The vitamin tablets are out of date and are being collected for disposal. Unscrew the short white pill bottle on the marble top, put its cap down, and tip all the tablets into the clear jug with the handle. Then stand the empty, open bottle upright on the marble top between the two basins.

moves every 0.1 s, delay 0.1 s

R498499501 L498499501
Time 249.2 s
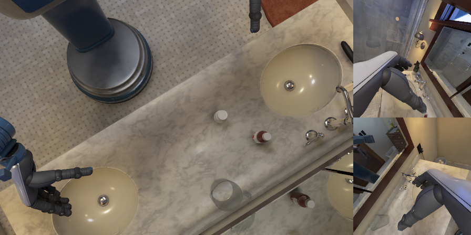C585 R422701214579558480450542425136t521485675i530648677m506649678r482650673l460647646e292709253 L563659332545557431414504448136t521515675i530352677m506351678r482350673l460353646e541631465

L498499501
Li501500500m501500500r500515502l500503502
R499499500 Li503500500m502500500r501559491l502531509
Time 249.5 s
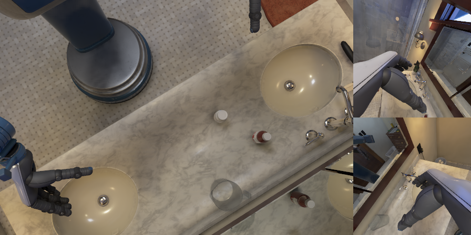C585 R422701214579558480450542425136t521485675i530648677m506649678r482650673l460647646e292709253 L563659332545557431414504448136t521515675i530352677m506351678r482350673l460353646e541631465

Lm503500500r502584458l509576494
Li503499500r503572424l511587455
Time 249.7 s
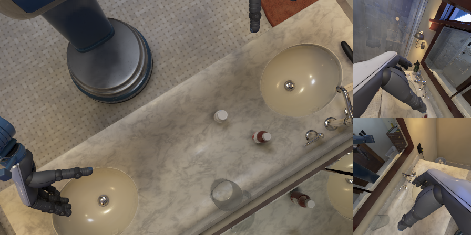C585 R422701214579558480450542425136t521485675i530648677m506649678r482650673l460647646e292709253 L563659332545557431414504448136t521515675i532352677m507351678r483391671l461372653e541631465

Lr501534433l506556432
Lr501507464l502516451
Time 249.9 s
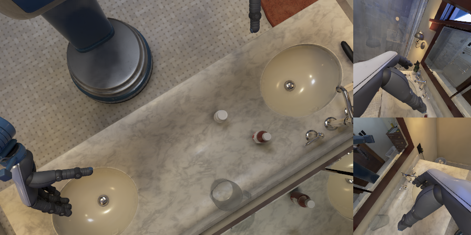C585 R422701214579558480450542425136t521485675i530648677m506649678r482650673l460647646e293709253 L563660332545557431414504448136t521516675i533351677m509351678r485442615l469442623e541631465

R498499501 Lr501500491l501499481
Lr501500498l501498494
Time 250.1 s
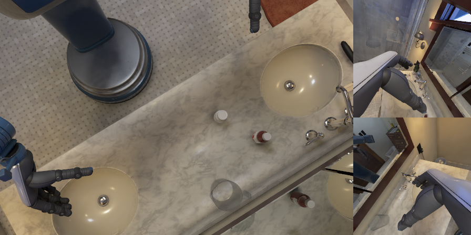C585 R422701214579558480450542425136t521485675i530648677m506649678r482650673l460647646e293709253 L563659332545557431414504448136t521516675i534352677m509351678r485444596l469446590e541631465

Lr501499498
Ri501500500m501500500r500485502l500497502 Ll500499496
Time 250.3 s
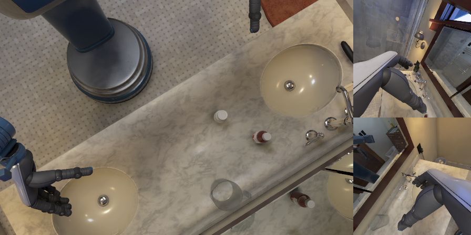C585 R422701214579558480450542425136t521485675i530648677m506649678r482650673l460647646e292709253 L563659332545557431414504448136t521516675i534352677m509351678r486444595l470445588e541631465

Ri503500500m502500500r501441491l502469509
Rm503500500r502416458l509424494
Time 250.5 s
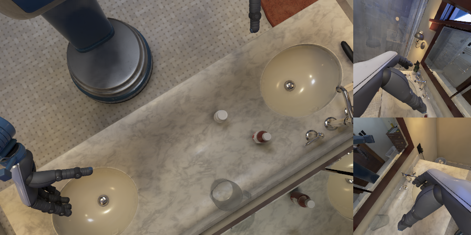C585 R422701214579558480450542425136t521485675i530648677m506649678r482641674l460645647e292709253 L563659332545557431414504448136t521516675i534352677m509351678r486443594l470444586e541631465

Ri503501500r503428424l511413455
Rr501466433l506444432
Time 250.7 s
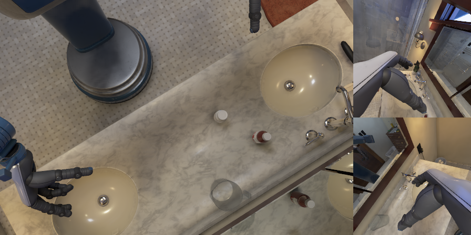C585 R422701214579558480450542425136t521485675i533648677m508649678r484574648l466590650e292709253 L563660332545557431414504448136t521516675i534352677m509351678r486443593l470444585e541631465

Rr501494464l502484451
Rl501501480
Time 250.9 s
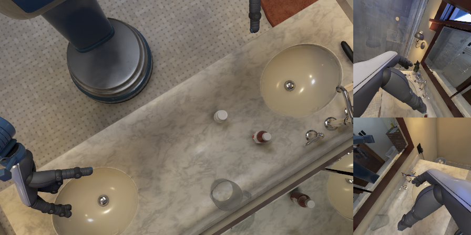C585 R422701214579558480450542425136t521484675i534649677m509649678r485556599l470553597e292709253 L563659332545557431414504448136t521516675i534352677m509351678r486443593l470444585e541631465

Rr501500498l501502494 Li500501500
Rr501500498 L500501501t500496501i500504501m500504500
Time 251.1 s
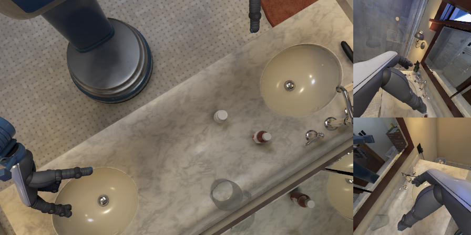C585 R422701214579558480450542425136t521484675i534648677m509649678r485557595l470554589e292709253 L563659332545557431414504448136t521516675i534352677m509351678r486443593l470444585e541631465

Rl500501496 L503506500499501501500t500493501i500507500m500507500
L510515499499504503500t500490501i500506499m500510500
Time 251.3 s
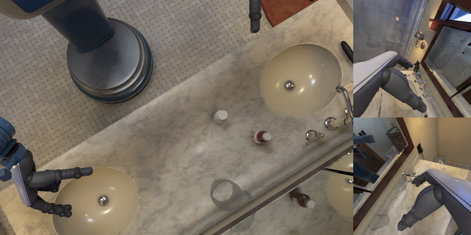C585 R422701214579558480450542425136t521484675i534648677m509649678r486557594l470556586e292709253 L563660332544557431414504448136t521514676i533359679m509353678r486443593l470444585e541631465

L516525498498506504500t500490501i500506499m500511500
L522534498497507505500t500490500i500507499m500511500
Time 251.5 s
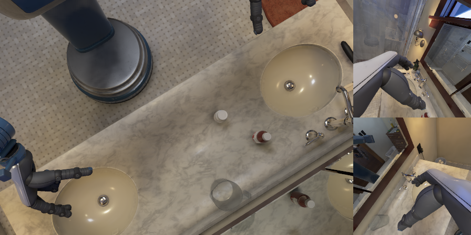C585 R422701214579558480450542425136t521484675i534648677m509649678r486557593l470556585e292709253 L565664331541558429413502451124t522507677i533363678m509360678r486443593l470444585e541636466

L524542497496508505500t500490500i500509500m500511500
L522547496496509504500t500489500i500510500m500511500
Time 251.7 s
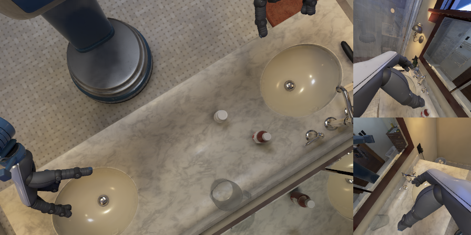C585 R422701214579558480450542425136t521484675i534648677m509649678r486557593l470556585e292709253 L570672330534558426410498456112t522500677i533367678m509367678r486443593l470444585e542647470

L519550497496509504500t500489500i500510500m500511500
L514550497495508503500t500499500i500501500m500501500e488557514
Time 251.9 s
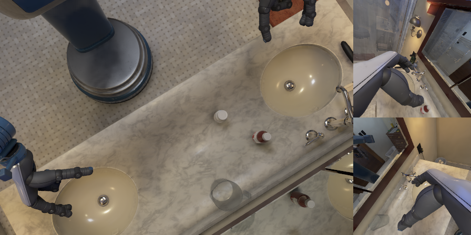C585 R422701214579558480450542425136t521484675i534648677m509649678r486557593l470556585e292709253 L574682328528558423408494462099t522494677i533373678m509374678r486443593l470444585e541661473

L510551496495508502500t500492500i500504500m500503500r500500498l501500498
L506552495496508500500t499500500i500502500r499500500l500500499
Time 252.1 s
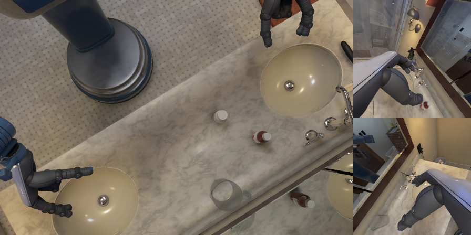C585 R422701214579558480450542425136t521484675i534648677m509649678r486557593l470556585e292709253 L577692327521556420406490468094t522491677i533375678m509376678r486443593l470444585e538674476

L503552495496508500500t500496500i500505500m500505500r500500501e488529508
L499552494496507500500t500496500r500500501e491520505
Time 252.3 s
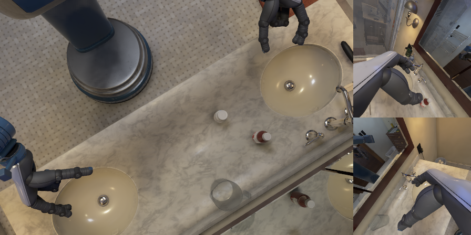C585 R422701214579558480449542425136t521484675i534648677m509649678r486557593l470556585e292708253 L579703326516554418404489474089t521488677i533378678m509378678r486443593l470444584e535683479

L495552493497507499500t501484499i500507500m500507499r500500497l501499497e492520504
L490551491497507499500t500499500i500501500m500501500r500500501l501500500e493522500
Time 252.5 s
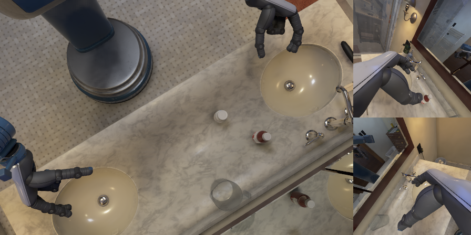C585 R422701214579558480450542425136t521484675i534648677m509649678r486557593l470556585e292709253 L578714324512552416403489479085t522486677i533380678m509380678r486443593l469444584e533688481

L487550490497507498500r500500501e492527498
L483548489497507498500e490534495
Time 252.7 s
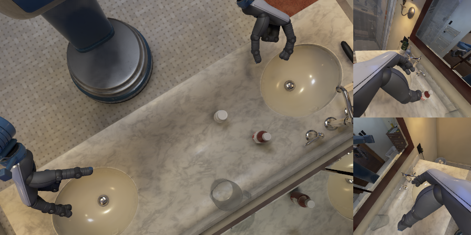C585 R422701214579558480449542425136t521484675i534648677m509649678r486557593l470556585e292708253 L576725322508551414402489485077t522481677i533383678m509383678r486443593l470444583e531692481

L480548488497506498500l500500501e486542495
L476545486497506497500e483546491
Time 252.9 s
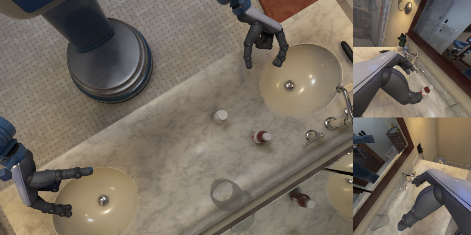C585 R422701214579558480449542425136t521484675i534648677m509649678r486557593l470556585e293709253 L573735319504549413401491490083t521486677i533381678m509381678r486443594l470445584e529699481

L473543485497506497500e480548490
L470541483497506497500e478548489
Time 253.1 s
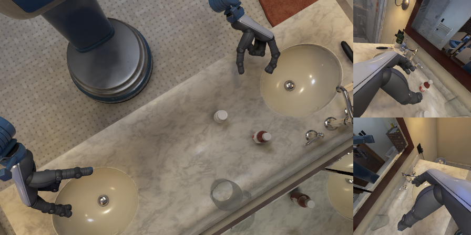C585 R422701214579558480449542425136t521484675i534648677m509649678r486557593l470556585e292708253 L568745316501547412400493494084t521486677i533381678m509381678r486443594l470444585e525708480

L467539482497506497500e476548487
L466537480497506496500e474547485
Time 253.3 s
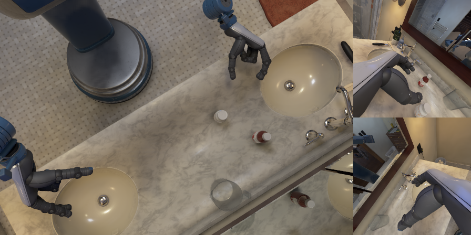C585 R422701214579558480449542425136t521484675i534648677m509649678r486557593l470556585e292709253 L562753313499546411400495499084t521486677i533381678m509381678r486443594l470444585e521717478

L466536480497506496500
L471539480497504497500
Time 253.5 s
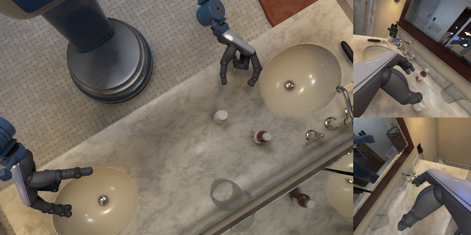C585 R422701214579558480449542425136t521484675i534648677m509649678r486557593l470556585e293709253 L556761308496544410400498503084t521486677i533381678m509381678r486443594l470444585e515727475

L479542480498503498500e471542478
L487543482e476535477
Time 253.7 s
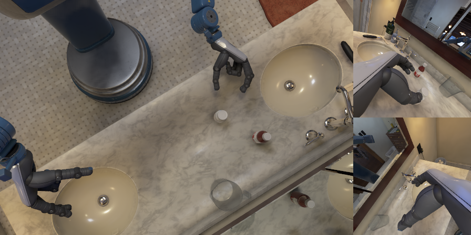C585 R422701214579558480449542425136t521484675i534648677m509649678r486557593l470556585e293708253 L550769304494543410400500506084t521486677i533381678m509381678r486443594l470444585e509736472

L494540484e480529478
L497532489e484523481
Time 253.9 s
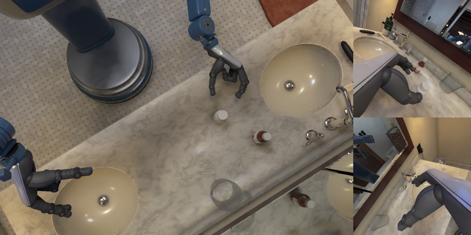C585 R422701214579558480449542425136t521484675i534648677m509649678r486557593l470556585e292708253 L548778300493542410400500507084t521486677i533381678m509381678r486443594l470444585e504743468

L499521493e490515486
L499510497
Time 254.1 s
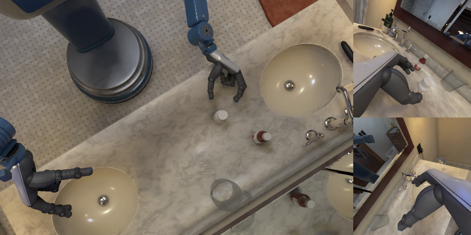C585 R422701214579558480449542425136t521484675i534648677m509649678r486557593l470556585e293709253 L548785298493542410400500507084t521486677i533381678m509381678r486443594l470444585e500748465

L499503499500500500500
hold
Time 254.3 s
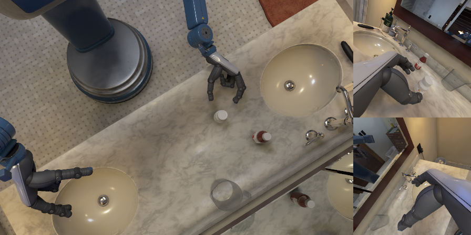C585 R422701214579558480450542425136t521484675i534648677m509649678r486557593l470556585e292709253 L548787297493542410400500507084t521486677i533381678m509381678r486443594l470444585e498750463

L499499501
hold
hold
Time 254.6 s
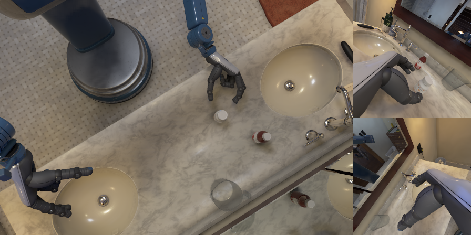C585 R422701214579558480450542425136t521484675i534648677m509649678r486557593l470556585e292709253 L548787297493542410400500507084t521486677i533381678m509381678r486443594l470444585e498750463

hold
L499497502
hold
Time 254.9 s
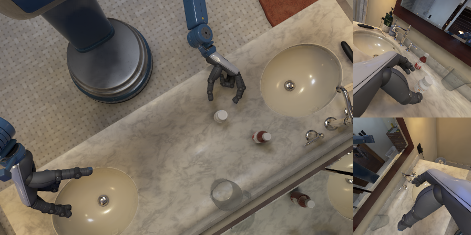C585 R422701214579558480450542425136t521484675i534648677m509649678r486557593l470556585e292709253 L548787297493542410400500507084t521486677i533381678m509381678r486443594l470444585e498750463

hold
hold
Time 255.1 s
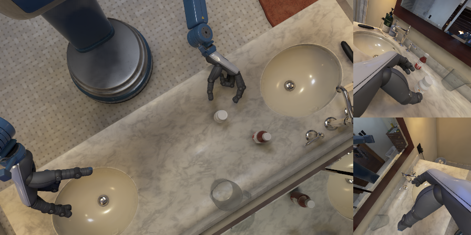C585 R422701214579558480450542425136t521484675i534648677m509649678r486557593l470556585e292709253 L547786298493542410400500507084t521486677i533381678m509381678r486443594l470444585e498750464

Rt500502501i500498501m500498500 L499503494t500498500i500502500m500502500
Rt500505502i500494501m500494500 L498509487t500500499i501500500m501500500
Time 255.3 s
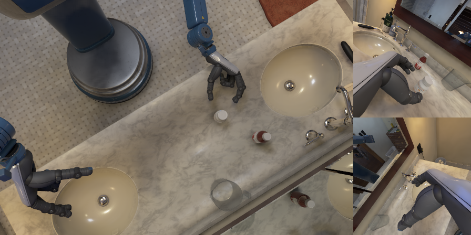C585 R422701214579558480450542425136t521484675i534648677m509649678r486557593l470556585e292709253 L548786298493542410400500507084t521486677i533381678m509381678r486443594l470444585e498750464

Rt500508502i500491501m500491500 L497515478t500493500i500504500m500504500r500500499l500500499
Rt500510501i500490500m500490500 L498516473t500499500i500501500m500501500r499500500l501500500
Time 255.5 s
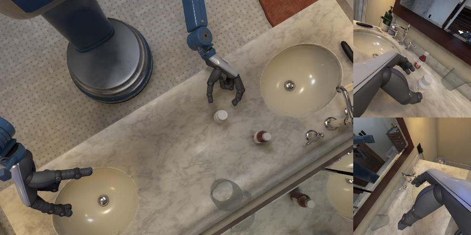C585 R422701214579558480449542425135t522487676i534643678m509645678r486557593l470556585e292709253 L547789294493542410400500508082t521485676i534382678m509382678r486443594l470444585e497752461

Rt500511500i500490500m500490500 L497515473t500498500e496514469
Rt500509499i500490499m500489500 L497511477t500490499i500505499m500505499r500500498l500500498
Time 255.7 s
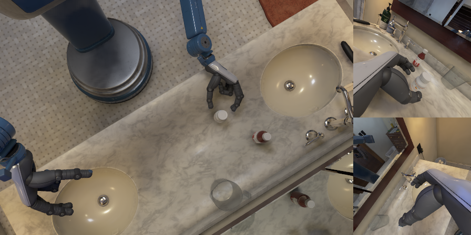C585 R422701214579558480449542425122t522495677i534636678m509639678r486557593l470556585e293709253 L547793288493542409400500508077t521482677i534383678m509384678r486443593l470444584e496755455

Rt500509500i500490500m500489500 L498506482t500499500i500501500m500502500r501500500l500500501
Rt500509500i500490500m500489500 L498503486t500498500i500504500m500504500r500500501l500500501
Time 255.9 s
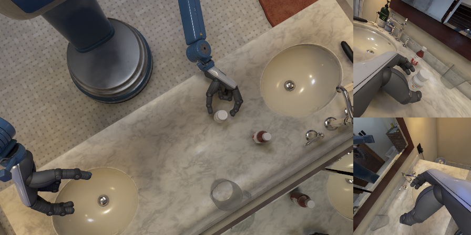C585 R422701214579558480450542425109t522501677i534629678m509632678r486557593l470556585e293709253 L546795283493542410400500508071t521478676i534386678m509386677r486443593l470444583e495757450

R502500504t500510500i500490500m500489500 L499500491t500498500i500505500m500504500
R506501507499499502500t500510500i500490500m500489500 L499500495t500496500i500505500m500505500
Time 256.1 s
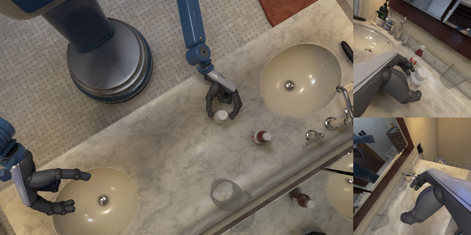C585 R422701214579558480450542425097t522506677i534623678m509625678r486557593l470556585e292709253 L546796281493542410400500508071t521479676i534386678m509387678r486443594l470444585e494759446

R512504513499497504500t500510500i500496500m500495500 L499499498i500505500m500505500
R518505518498496505500t500503500i500497500m500496500 Lt500497500i500504500m500504500
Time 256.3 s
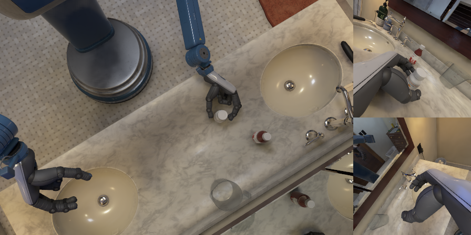C585 R423701215578560480450540424084t522512677i534617678m509618678r486557593l470556585e294709253 L546796280493542410400500507064t521476676i534390678m509391678r486443594l470444585e494759445

R523508523498495506500t500503500 Lt500497500i500505500m500505500
R526509526498495508500t499500500i500498500e532501492 L500499501t500497500i500505500m500505500
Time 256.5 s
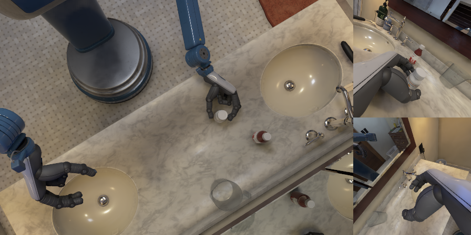C585 R428703219576562482450538422080t522516677i534616678m509617678r486557593l470556585e298709252 L546796279493542410400500507060t522474676i534393678m509393678r486443594l470444585e494759445

R527510527498494508500t500508500i500495500m500496500r500501498l501500498e535499493 Lt500497500i500504500m500504500
R527510527498494508500t500502500i500499500m500499500r500500501l501500500e536500494 Lt500496500i500504500m500504500
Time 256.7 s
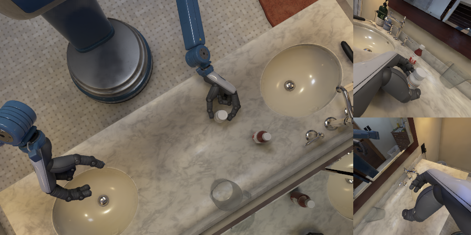C585 R433706225573566484451534419078t521516677i534615678m509616678r486557593l470556585e304710250 L546796279493542410400500507055t522473676i534396678m509397678r486443594l470444585e494759444

R527510527498494508500t500504500i500498500m500498500r499500500l500500499e537501496 Li500504500m500504500
R526510527498494508500t500498500i500502500m500501500r500500501l500500501e538500497 Lt500496500i500504500m500504500
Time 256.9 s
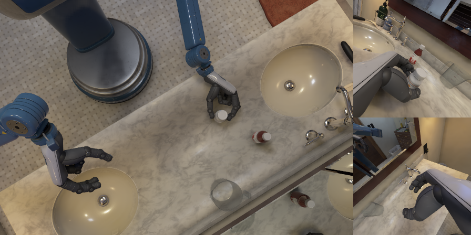C585 R439708230570570486453530417072t522520677i534613678m508614678r486557593l470556584e311710249 L546796279493542410400500507051t522470676i534399678m509398678r486443594l470444585e494760444

R526510527498494508500e537499498 Lt500501500i500504500m500499500
R527510527498494508500e539499499 Li500504500
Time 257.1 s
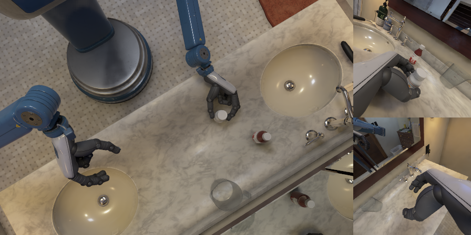C585 R444711236566574488455526414073t521519677i534614678m508614678r486557593l470556584e319710248 L546796279493542410400500507048t522470677i534401678m509400678r486443594l470444585e494759445

R527509527498494508500e538498499 Lt500495500i500501500m500502500r500500499l501500499
R527510527498494508500e535488496 Lt501482497i499506499m500509498r500499496l501500497
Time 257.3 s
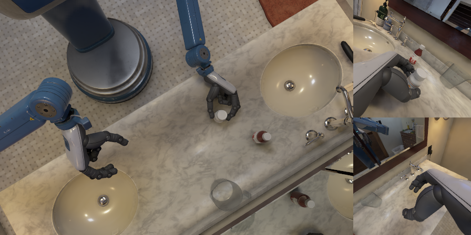C585 R450713241562578489457522412075t521519677i534615678m508615678r486557593l470556585e327709248 L546796280493542410400500507050t521471677i534402678m509398678r486443594l470444585e494759445

R527510527498494507500e531475492 L499496500t502472494i498511497m500514496r500500496l501500496
R526509526498495507500e531466490 L499493501t502470492i498514496m500514495r500500496
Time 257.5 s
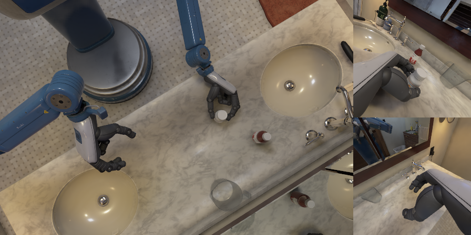C585 R456716246558581490460518410075t521518677i534615678m508615678r486557593l470556585e334708247 L546796280493542410400500507046t522468677i534402678m509400678r486443592l470444583e494760445

R525510527499494508500e533464492 L498486501t502470492i498516496m499516495r500500496l501499496
R526509527499494508500e535462494 L497480500r500500496
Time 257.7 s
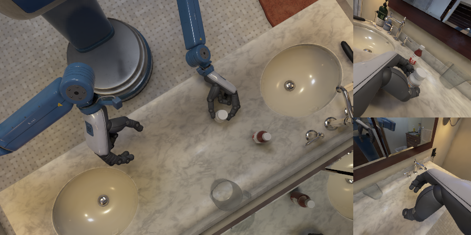C585 R462718252554584490462514409075t521518677i534615678m508615678r486557593l470556585e341701245 L546795280493542410400500507044t521467676i533403678m509401677r486443590l470444581e494759445

R526509527499494508500e537466498 L490472499499499498500r500499496l501499497
R525510526498494508500e537470501 L479467497499497496500r500499496l500499497e492506497
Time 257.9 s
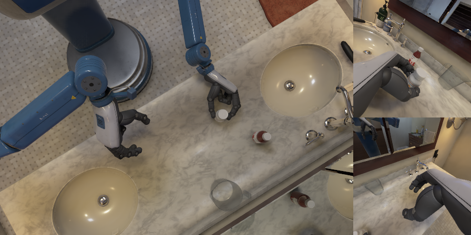C585 R467721257549587491465511407075t521518677i534615678m508615678r486557593l470556585e348693243 L546791280494542410400500507043t521467676i533403678m508402677r486443587l470443579e496758446

R525512526498494508500e538474504 L463470494498495493500e471519492
R525513525499494507500e538474507 L451474491496493491500t503470492r500499496l500499497e451529485
